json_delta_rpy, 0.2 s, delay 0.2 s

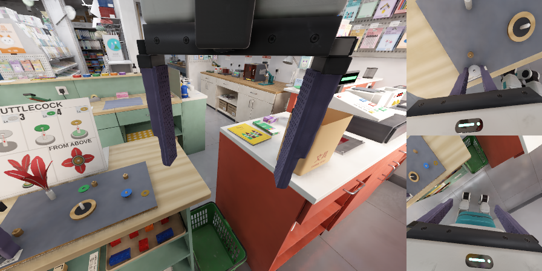R 302 41 310, 0 0 -100, 0 -100 0, 128. L 191 521 24, 0 0 -100, 43 -91 0, 35. Base. Camera 157 23 431, 84 23 -50, 27 -96 0

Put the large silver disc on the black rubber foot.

{"left": {"position": {"x": 0.1, "y": -0.2, "z": 13.9}, "grip": 0.00}}
